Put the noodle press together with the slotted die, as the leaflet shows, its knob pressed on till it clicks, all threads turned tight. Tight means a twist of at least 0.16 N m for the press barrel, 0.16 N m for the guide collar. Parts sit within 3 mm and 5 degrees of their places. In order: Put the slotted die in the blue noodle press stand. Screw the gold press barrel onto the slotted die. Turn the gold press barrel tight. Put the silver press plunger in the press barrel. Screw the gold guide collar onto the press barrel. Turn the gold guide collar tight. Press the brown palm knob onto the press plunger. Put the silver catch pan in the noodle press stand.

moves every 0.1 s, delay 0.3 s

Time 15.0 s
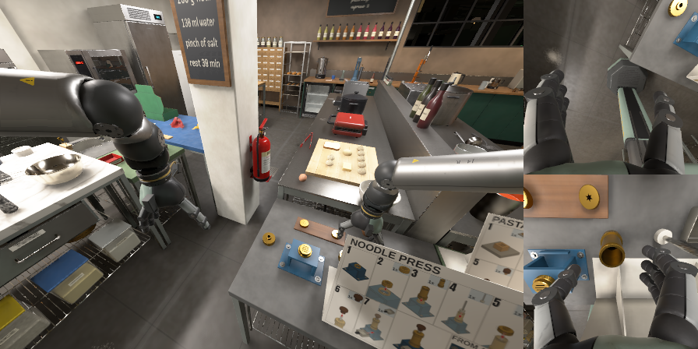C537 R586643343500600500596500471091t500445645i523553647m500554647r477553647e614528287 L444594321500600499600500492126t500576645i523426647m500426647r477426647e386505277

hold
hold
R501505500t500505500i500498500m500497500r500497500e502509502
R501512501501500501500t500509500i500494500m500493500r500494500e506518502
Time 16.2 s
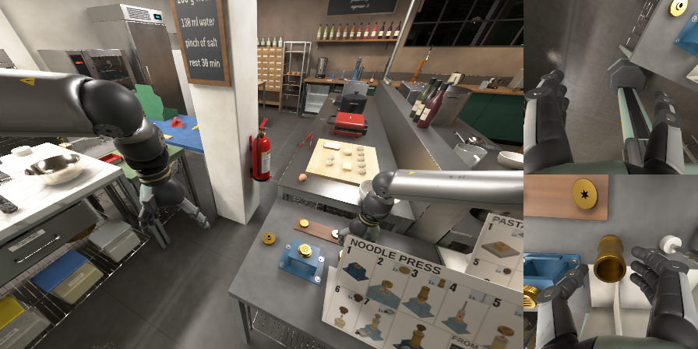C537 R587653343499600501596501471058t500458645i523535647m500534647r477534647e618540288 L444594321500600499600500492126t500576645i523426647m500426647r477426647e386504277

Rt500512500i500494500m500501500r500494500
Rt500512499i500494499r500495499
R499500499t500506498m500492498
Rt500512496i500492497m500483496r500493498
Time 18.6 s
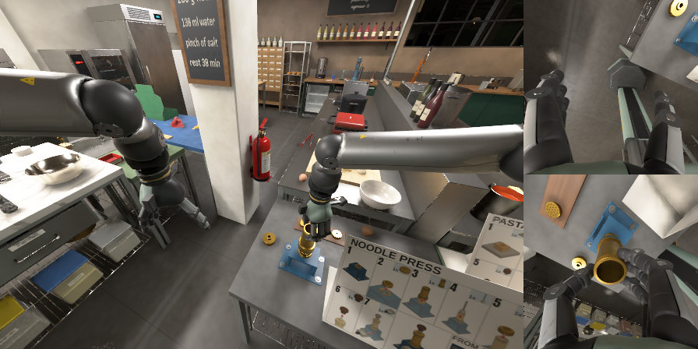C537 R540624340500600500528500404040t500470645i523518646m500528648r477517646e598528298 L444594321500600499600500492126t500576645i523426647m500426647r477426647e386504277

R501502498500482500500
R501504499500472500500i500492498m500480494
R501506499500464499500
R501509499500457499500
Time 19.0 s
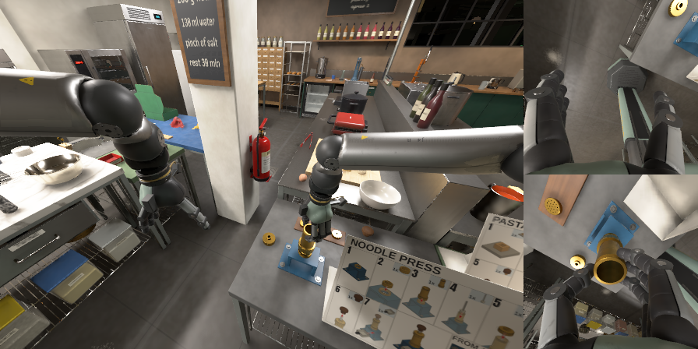C537 R541625340500600500545500411040t500470645i523518646m500528647r477517646e598528299 L444594321500600499600500492126t500576645i523426647m500426647r477426647e386504277

R501510499500452500500e491496503
R501506499500450500500e491493501
R501501499500449500500e492491500
R500499500500448500500
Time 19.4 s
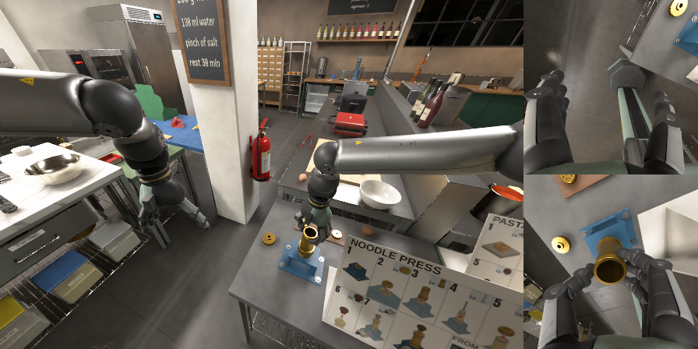C537 R541630340501600500591499458040t500470645i523518646m500528647r477517646e595527299 L444594321500600499600500492126t500576645i523426647m500426647r477426647e386505277

R499498501500449500500
R499498499499449500500
R499498497499450500500e488488499
R500498498500457500500
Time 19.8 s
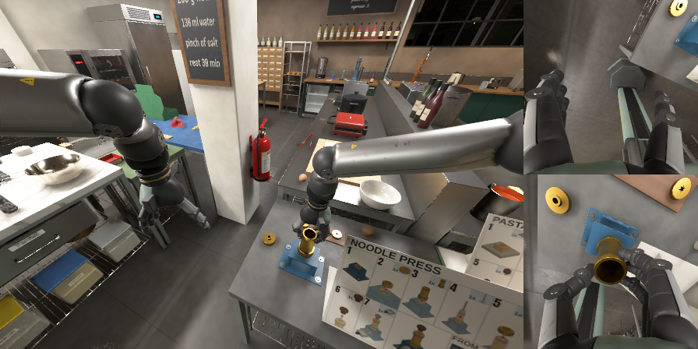C537 R541631340501600500597498525040t500470645i523518646m500528648r477517646e592523299 L444594321500600499600500492126t500576645i523426647m500426647r477426647e386505277

R500498499500466500500
R501500499500481500500
R501500499
R501500499
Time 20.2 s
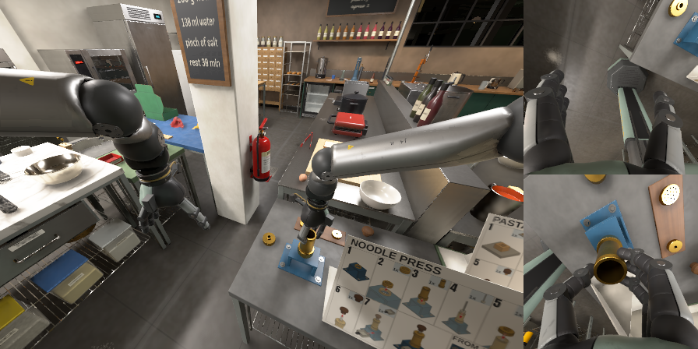C537 R540631340502600500562499579040t500470645i523518646m500528647r477517646e589519298 L444594321500600499600500492126t500576645i523426647m500426647r477426647e386504277

hold
hold
R500498500500512500500
R501498499500526500500
R501499499501541500500
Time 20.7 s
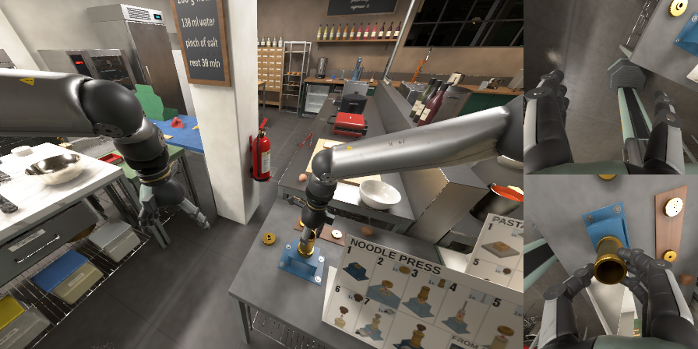C537 R540632340502600501557499582040t500470645i523517646m500528647r477517646e588519299 L444594321500600499600500492126t500576645i523426647m500426647r477426647e386505277

R501499499501552500500
R501499499500557500500e506513503
R501499499500558501500
R501499498501557500500
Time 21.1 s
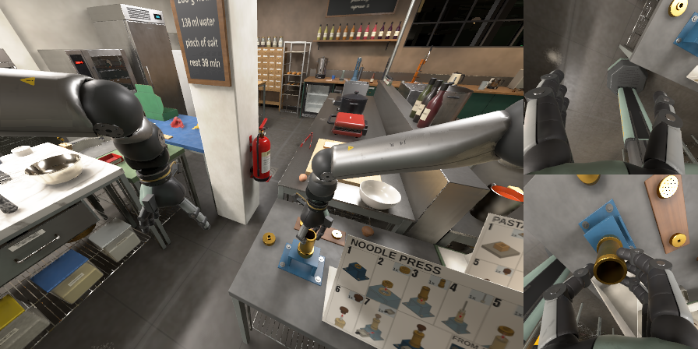C537 R541632340502600500588498548040t500470645i523517646m500528647r477517646e592523299 L444594321500600499600500492126t500576645i523426647m500426647r477426647e387505277

R501499498501557500500
R501499498501558500500e506511502
R501499498500557501500
R500499498500556501500
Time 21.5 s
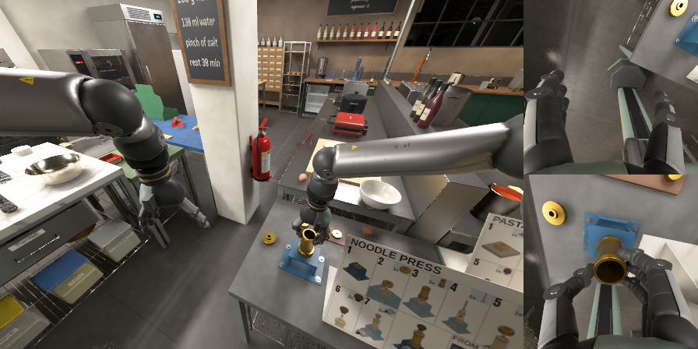C537 R541632340501600500589499454040t500470645i523517646m500528647r477517646e595528300 L444593321500600499600500492126t500576645i523426647m500426647r477426647e387504277

R500499498501556500500e505511501
R500499498501557500500
R500499498501557501500e502504500
R500499498501558501500e499499500
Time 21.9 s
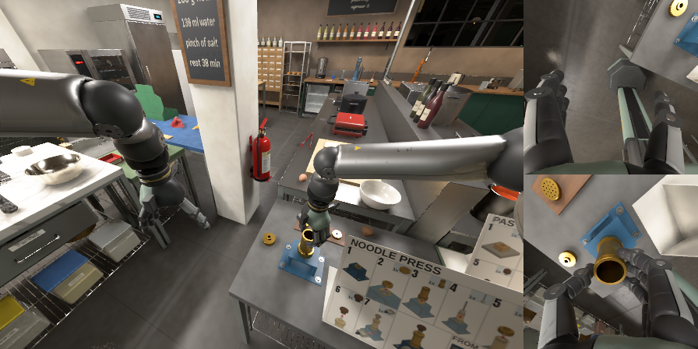C537 R541632340500600500523500403040t500470645i523517646m500528647r477517646e598533300 L444594321500600499600500492126t500576645i523426647m500426647r477426647e386505277

R499499498501557500500
R499499498501556500500e498499501
R499499498501557501500e497498501
R499499499501557501500m500480493r500495498e496497501
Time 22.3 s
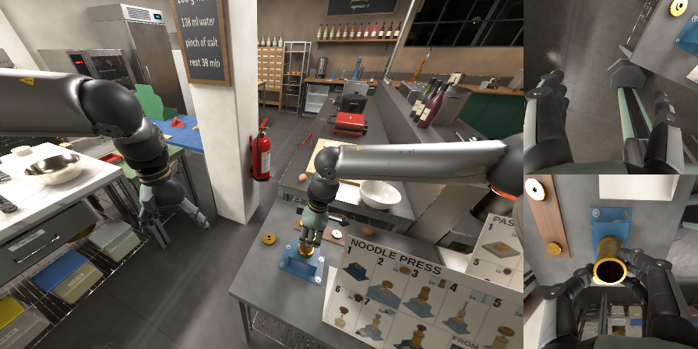C537 R540632340500600501441501419040t500469645i523517646m500527647r477516646e599535300 L444594321500600499600500492126t500576645i523426647m500426647r477426647e386504277

R500499499501557500500e495499502
R499499499501557500500e497502502
R500499499501556501500e497499501
R500498499501558501500
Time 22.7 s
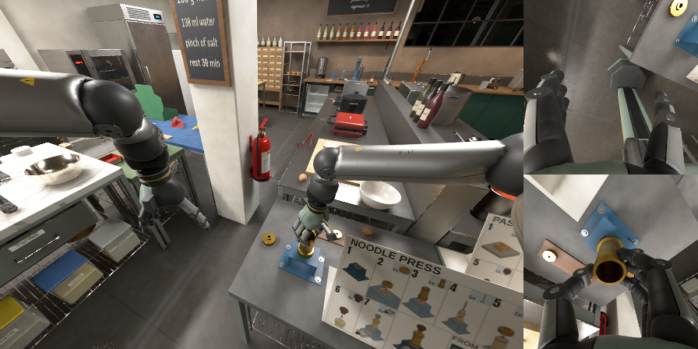C537 R540632340500600502402500483040t500469645i523517646m500527647r477516646e598534300 L444594321500600499600500492126t500576645i523426647m500426647r477426647e386505277

R500498499501558500500e494500503
R500499499500556500500e494497502
R500499499501554500500
R500498499501548500500e500507502
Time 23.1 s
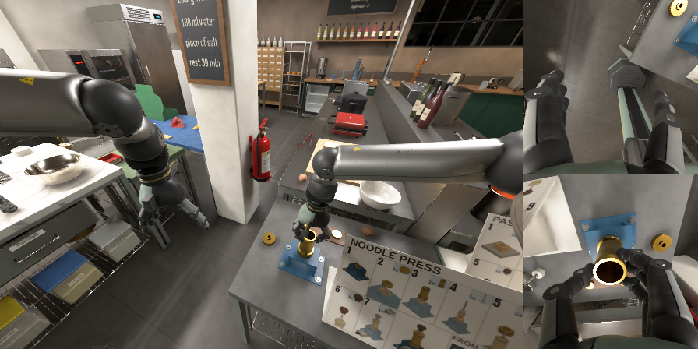C537 R540632340501600502430499572040t500469645i523517646m500527647r477517646e597534301 L444594321500600499600500492126t500576645i523426647m500426647r477426647e386504277

R500498499501536501500
R500498499500520501500
R500498499500507500500
hold
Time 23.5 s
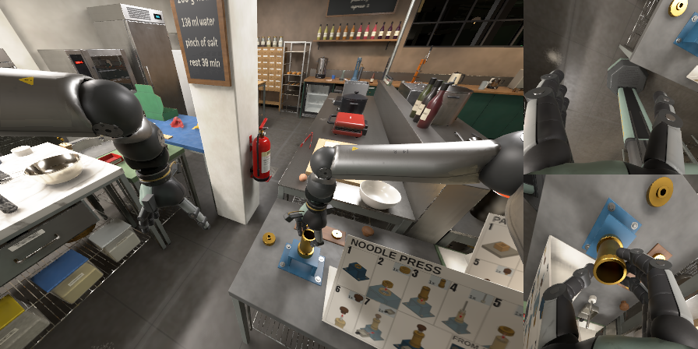C537 R540632340502600501487499599040t500469645i523517646m500527647r477517646e597535301 L444594321500600499600500492126t500576645i523426647m500426647r477426647e386504277

hold
R500499499500499500500t500511497i500497499m500490497r500497499
R500499499500497500500t500499500i500499500m500499500r500499500
R500499499501496500500i500501500m500501500r500501500
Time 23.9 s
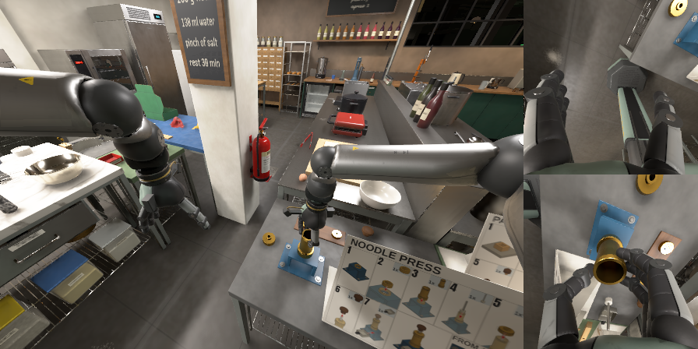C537 R540632340502600501498499600040t500469645i523517646m500527647r477517646e597536301 L444594321500600499600500492126t500576645i523426647m500426647r477426647e386504277

R499499499501493500500r500501500
R500499498500483500500t500500499i500501500m500501500r500502500
R500499498499472500500t500499500i500501500m500501500r500502500e496493500
R500500498499459500500t500496500i500506500m500505500r500506500
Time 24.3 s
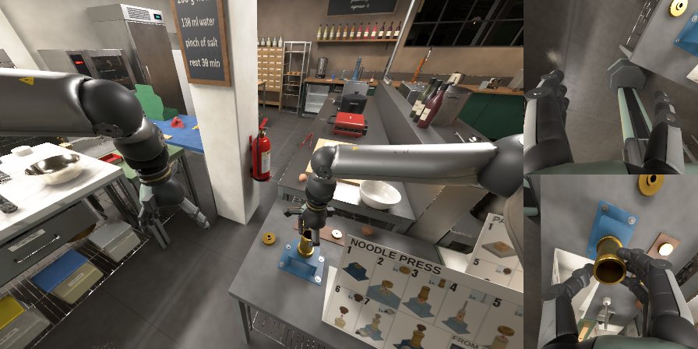C537 R540632340502600502494498600044t500467645i523518646m500528647r477517646e598536301 L444594321500600499600500492126t500576645i523426647m500426647r477426647e386504277

R500500498499448500500t500492500i500514500m500508500r500515500
R501500498499445500500t500492500i500516500m500506499r500517500e495490499
R501500499499443500500t500495500r500512500
R501499499500443500500t500499500r500505500
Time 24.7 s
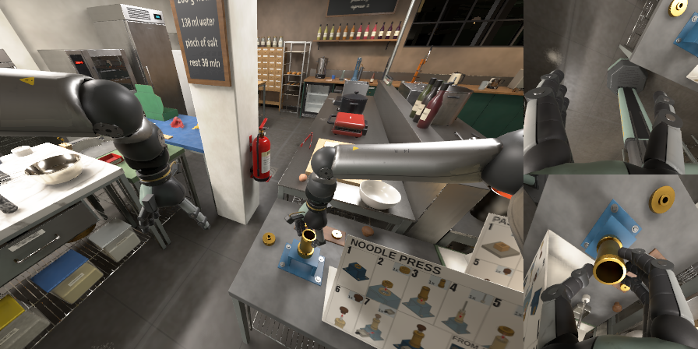C537 R540632340501600501447500585049t500465645i523522646m500531647r477522646e597533301 L444594321500600499600500492126t500576645i523426647m500426647r477426647e386505277

R500499499500443500500t500502500i500502500e493488499
R501499498500444499500
R501499498500444499500t500503500
R500499498499443500500e491489499
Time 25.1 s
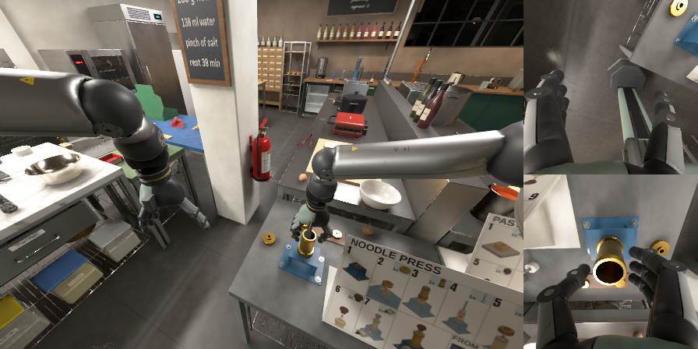C537 R540632340500600501400500504058t500460645i523535646m500536646r477535646e595528300 L444594321500600499600500492126t500576645i523426647m500426647r477426647e386504277

R501499499499444500500e495496500
R501499499500443500500
R501500499500444500500e499501501
R501499499500444499500e499500501
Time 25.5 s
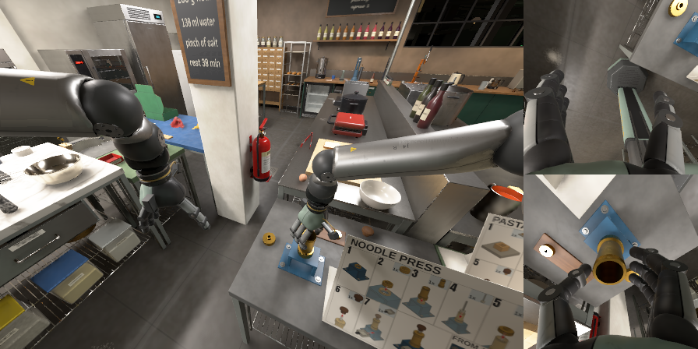C537 R540632340501600501424501435056t500462645i523535646m500536646r477535646e592523299 L444594321500600499600500492126t500576645i523426647m500426647r477426647e387505277

R501499499500443499500e500503502
R501499499500444500500
R501500499499445500500e497500501
R501499499500444499500e499503501
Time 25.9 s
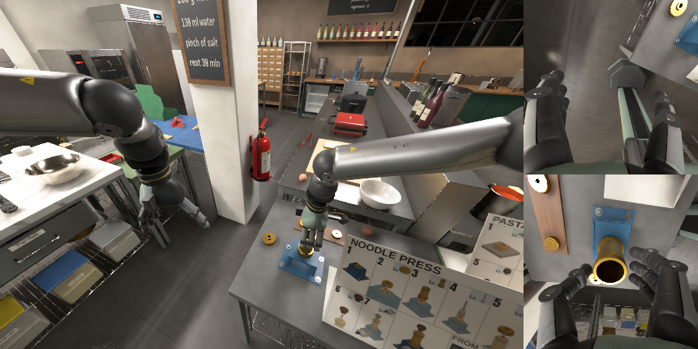C537 R540632340501600501500501400056t500462645i523535646m500536646r477535646e592523299 L444594321500600499600500492126t500576645i523426647m500426647r477426647e386504277

R500499499500444500500
R500499499499444500500e500502501
R501499499500442499500
R501500499500444500500e500502501
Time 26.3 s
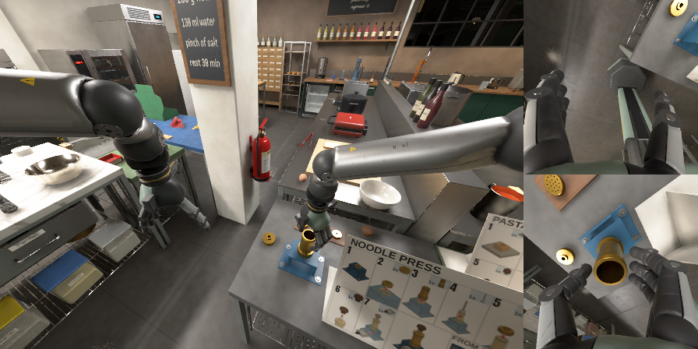C537 R541632340501600501575500433056t500462645i523535646m500536646r477535646e592523299 L444594321500600499600500492126t500576645i523426647m500426647r477426647e387504277

R500499499499444500500
R501499499499444499500e500504502
R501499499500445500500
R501500499500454500500
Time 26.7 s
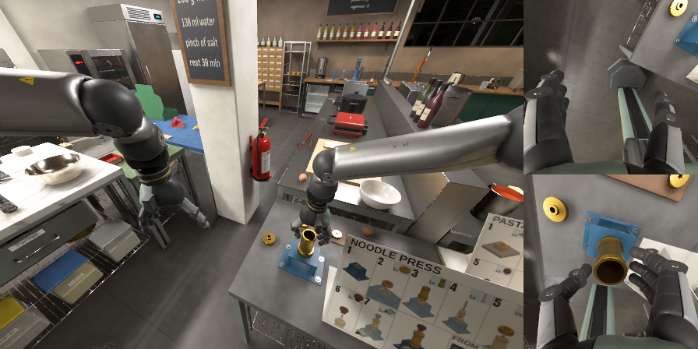C537 R541632340501600501597499524056t500462645i523535646m500536646r477535646e592523299 L444594321500600499600500492126t500576645i523426647m500426647r477426647e386504277

R500499499500466500500
R500499499500480500500
R500499499500493500500
hold
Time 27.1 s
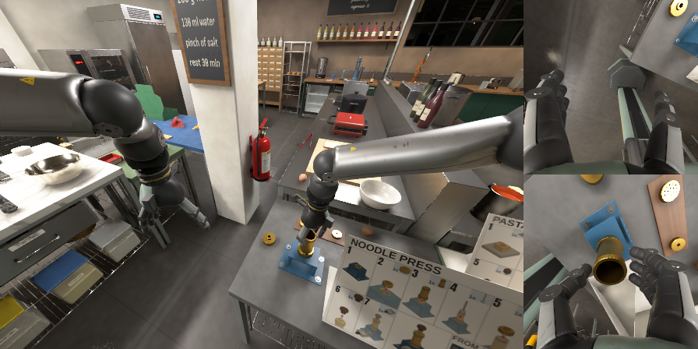C537 R541632340501600501564499577056t500462645i523535646m500536646r477535646e591522299 L444594321500600499600500492126t500576645i523426647m500426647r477426647e386504277

hold
hold
hold
hold
R501500499
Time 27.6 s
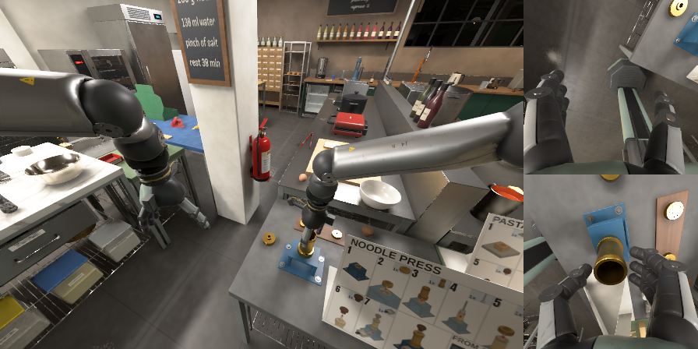C537 R541632340501600501554499584056t500462645i523535646m500536646r477535646e591521299 L444594321500600499600500492126t500576645i523426647m500426647r477426647e387504277

hold
R501499499
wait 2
R501499499500501500500t500503500i500497500m500497500r500497500
R501499499500502500500t500507500i500493500m500493500r500493500
R501500499500504500500t500510500i500495500m500490500r500495500
R500500499500507500500t500505500i500495500m500495500r500495500
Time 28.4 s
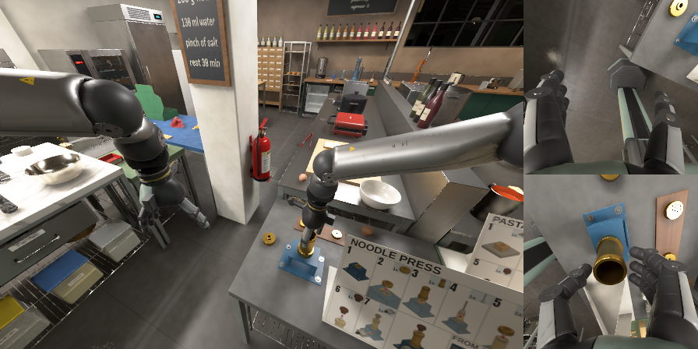C537 R541632340501600501555499584055t500463645i523535646m500536646r477535646e591521299 L444594321500600499600500492126t500576645i523426647m500426647r477426647e386504277

R500499499501516500500t500499500i500495500m500496500r500495500
R501499499501528500500t500501500i500499500m500499500r500500501
R501500498500542500500t500509498i500498499m500496499r500498499
R501500498500551501500t500517496i500495499m500493499r500495499
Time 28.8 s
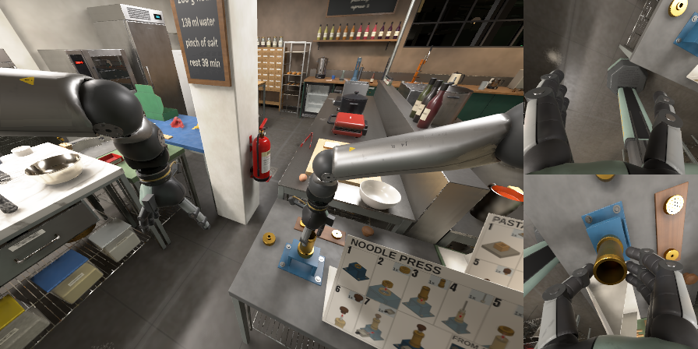C537 R541632340501600501566498576044t500467645i523529647m500529646r477528646e592522299 L444594321500600499600500492126t500576645i523426647m500426647r477426647e387504277

R501500499501555501500t500521494i500492498m500490498r500492498
R501500499501557500500m500489497e504511503
R502500499501557500500t500520494i500494499m500485497r500494499
R503500499501558500500t500518495
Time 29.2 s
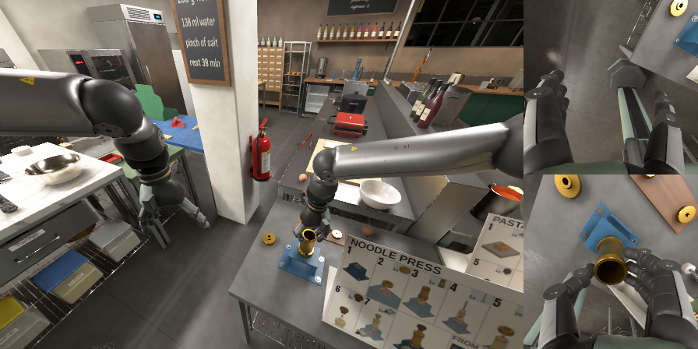C537 R540632340500600501600500503041t500471645i523522645m500530647r477523645e595528300 L444594321500600499600500492126t500576645i523426647m500426647r477426647e387505277

R503499498500558500500t500516496r500498500
R502499498500557501500t500515496i500498500m500486498r500499500e504510501
R502500498501558501500t500513496i500499500m500489498r500501500
R502500497501557500500t500512497i500500499m500490498e499502501
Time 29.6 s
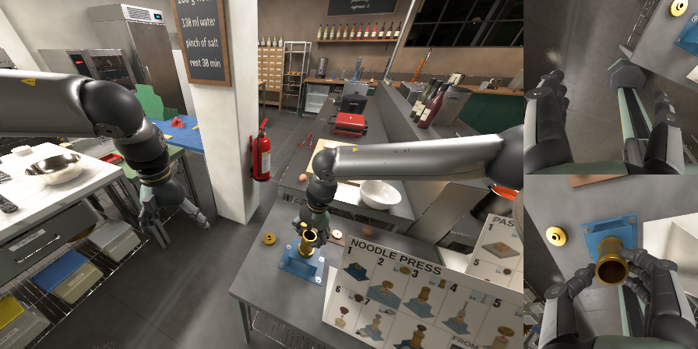C537 R541633340501600501575500434041t500471645i523521645m500530647r477520645e597533301 L444594321500600499600500492126t500576645i523426647m500426647r477426647e387505277

R501500497500557500500t500511497i500501500r500501500
R501500497501557500500t500510498m500488498r500501500e499502501
R501500497501557501500m500489498e500497499
R500500497501556501500
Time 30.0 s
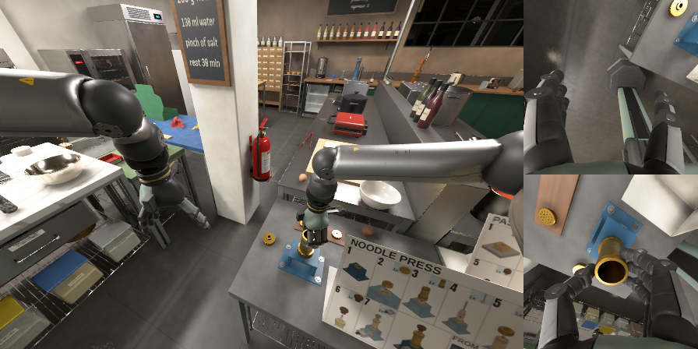C537 R541633340501600501498501400041t500471645i523522645m500530647r477521645e597535301 L444594321500600499600500492126t500576645i523426647m500426647r477426647e386505277

R500500498501556500500e498500501
R500500498500556500500e498499501
R499500498500557500500
R499500499501557501500e498501501
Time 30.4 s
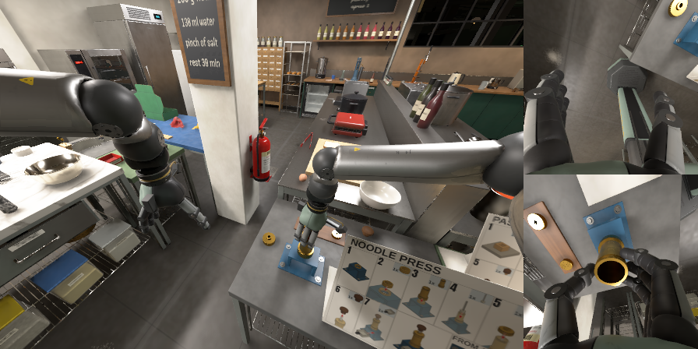C537 R540632340501600501417502445041t500470645i523522645m500530647r477522645e597534301 L444594321500600499600500492126t500576645i523426647m500426647r477426647e386504277

R500500499501556501500e498497500
R500500499501556500500e499501501
R500500500501558500500e497501502
R500500500501558500500
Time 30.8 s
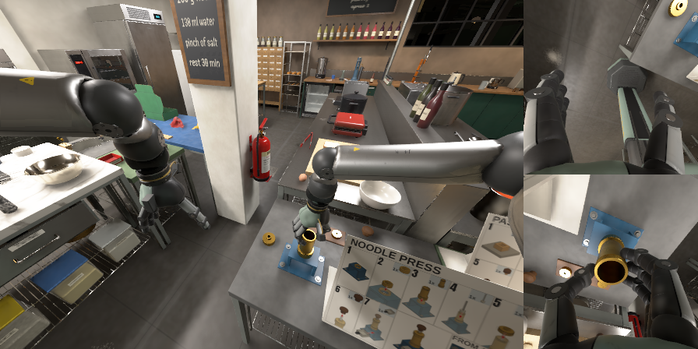C537 R541633340501600501404500527042t500470645i523522645m500530647r477522645e597534301 L444594321500600499600500492126t500576645i523426647m500426647r477426647e386505277

R500500500501556501500t500510497m500490498e498500501
R500500500501555501500e498497500
R500500500501546500500
R500500501500535500500t500511497
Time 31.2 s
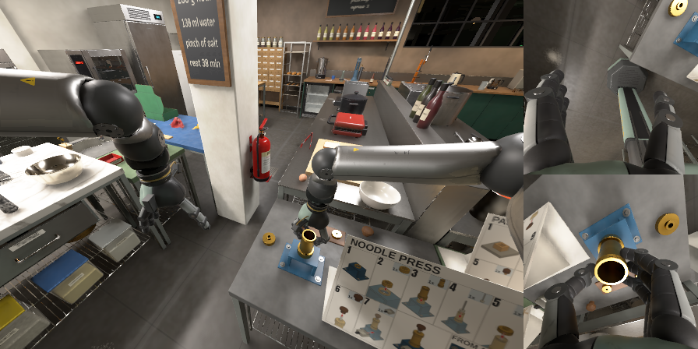C537 R541633340501600501449500586042t500470645i523522645m500530647r477522645e598535301 L444594321500600499600500492126t500576645i523426647m500426647r477426647e386505278

R501500501500520501500t500512497i500499500m500489498
Rt500513497r500499500
R501499500501501500500
hold
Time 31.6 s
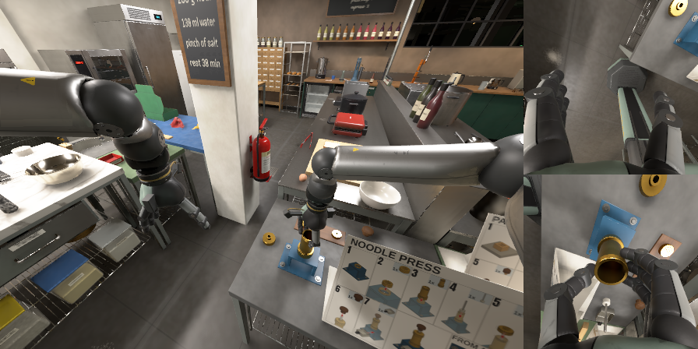C537 R541633340501600501499499600041t500470645i523522645m500530647r477522645e598536301 L444594321500600499600500492126t500576645i523426647m500426647r477426647e387505278

hold
R501499501500499500500t500509498m500492499
R501498501500497500500t500503500m500497500
R501498501500495500500t500499500i500501500m500501500
R501499500500492500500r500501500
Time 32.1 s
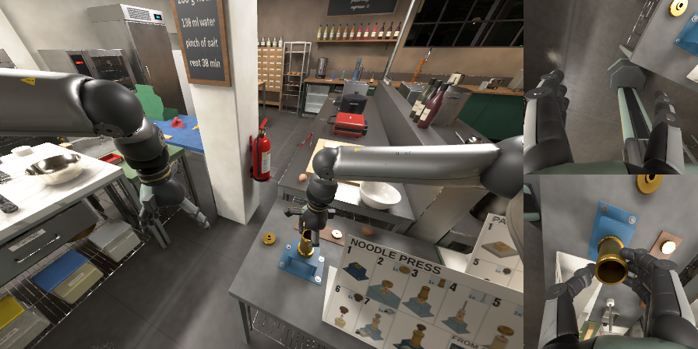C537 R541633340501600501500499600042t500470645i523522645m500530647r477521645e598536301 L444594321500600499600500492126t500576645i523426647m500426647r477426647e387505278

R500499500500483500500i500502500m500501500r500502500e497494500
R500499499500472500500t500500499i500502500m500502500
R500499499500458499500t500498500i500504500m500504500r500504500
R500500499500448499500t500494500i500509501m500507500r500510501e494491500
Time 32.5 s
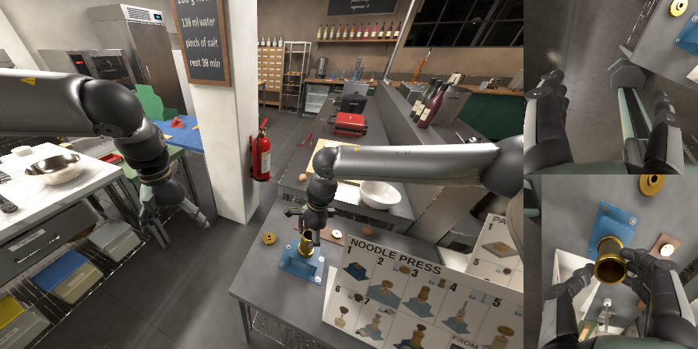C537 R541633340501600501491499600045t500468645i523522645m500531647r477522645e598535301 L444594321500600499600500492126t500576645i523426647m500426647r477426647e387504277

R500500499500444500500t500493500i500511501r500511501
R501500498499444500500t500495500m500503500r500509501e494489499
R501499499499444500500t500499500m500499500
R500499498500443500500
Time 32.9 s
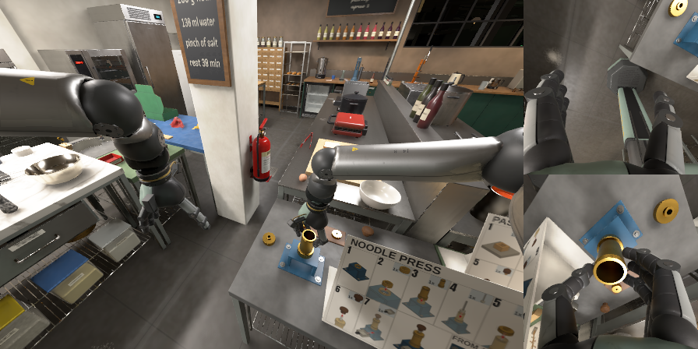C537 R540633340501600501431500572053t500465645i523528646m500535647r477528646e596531301 L444594321500600499600500492126t500576645i523426647m500426647r477426647e387505277

R500499498500443500500e492488499
R501499498500443499500i500501500r500501500
R501499499500442499500e495495500
R501500499499444500500
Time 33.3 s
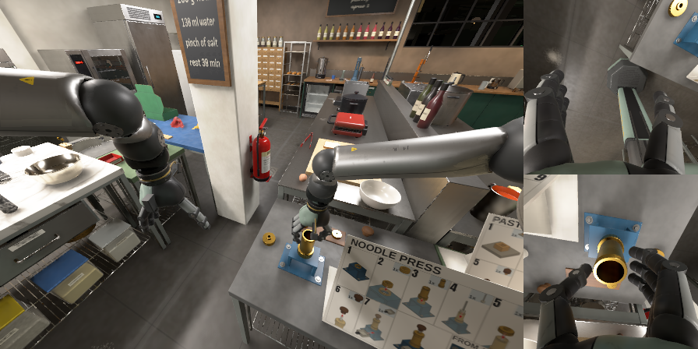C537 R540633340501600501400501496056t500462645i523535646m500536647r477535646e594526300 L444594321500600499600500492126t500576645i523426647m500426647r477426647e386504277

R501499499499444500500e498500501
R501499499500443500500e499501501
R501500498500444500500e500502501
R501499499500443499500e499502501
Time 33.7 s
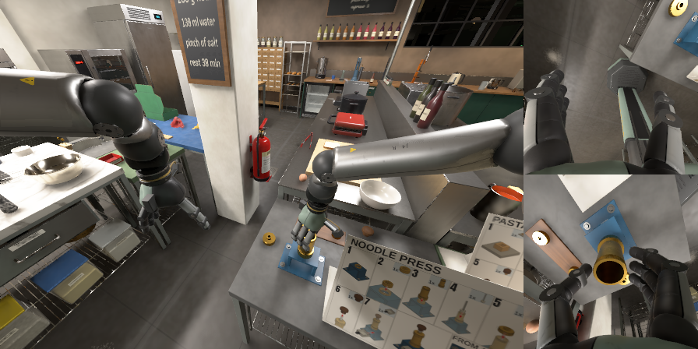C537 R541633340501600501448501415056t500462645i523535646m500536647r477535646e592524299 L444594321500600499600500492126t500576645i523426647m500426647r477426647e387505277

R501499499500443499500
R501499499499444500500e499501501
R500499499499443500500
R501500499500443500500e500504502
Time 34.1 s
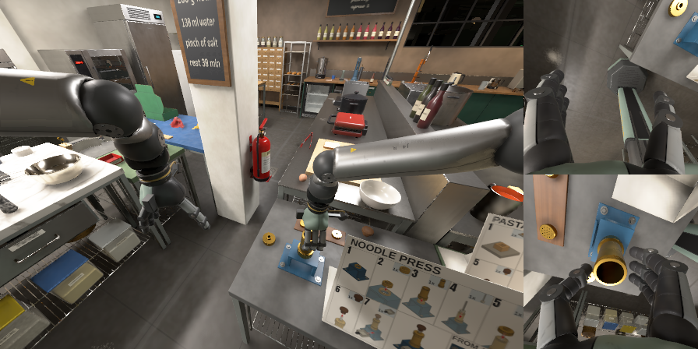C537 R541633340501600501519501402056t500462645i523535646m500536647r477535646e592523299 L444594321500600499600500492126t500576645i523426647m500426647r477426647e386505277

R501499499500442500500
R501499499500444500500e500503501
R500499499500444499500
R500500499500443499500e499504502
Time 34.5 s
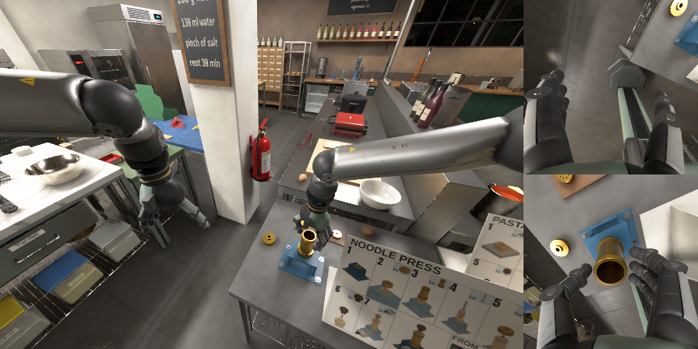C537 R541633340501600501592500461056t500462645i523535646m500536647r477535646e592524299 L444594321500600499600500492126t500576645i523426647m500426647r477426647e386505277

R500499499500443500500
R501500499499445500500
R501499500499454500500
R500499499500465500500
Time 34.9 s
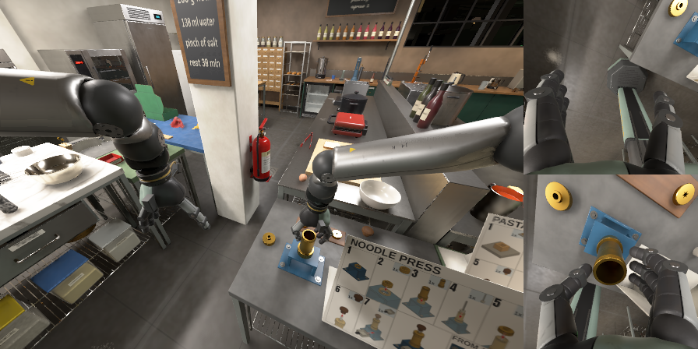C537 R541633340501600501594499534056t500462645i523535646m500536647r477535646e592524299 L444594321500600499600500492126t500576645i523426647m500426647r477426647e387505277

R500498499500481500500
hold
hold
R501500499
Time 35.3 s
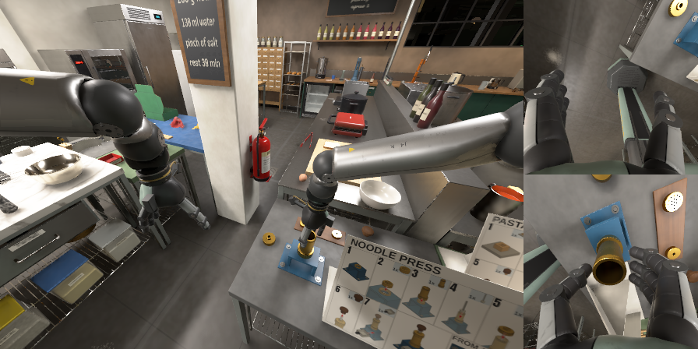C537 R541633340501600501556499583056t500462645i523535646m500536647r477535646e590521299 L444594321500600499600500492126t500576645i523426647m500426647r477426647e387504277

Rt500502500i500499500m500498500r500498500
Rt500506500i500495500m500495500r500495500
R500499498500502500500m500495500
R500499498500504500500t500505500i500495500m500494500r500495500
R501499499501507500500t500506499i500495500m500494499r500495500
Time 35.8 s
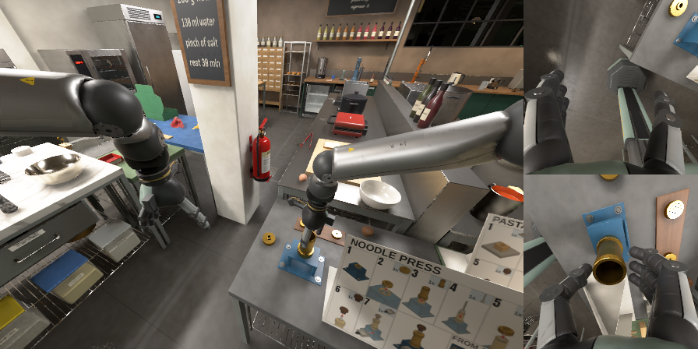C537 R541633340501600501555499584052t500464645i523534646m500534647r477534646e590521299 L444594321500600499600500492126t500576645i523426647m500426647r477426647e386504277

R501500499501516500500t500501499i500495500r500495500
R501500499500528500500t500504499i500499500m500498499r500499500
R501500499500542500500t500512497i500497499m500495499r500497499
R500499499501551501500t500519495i500494498m500491498r500494498
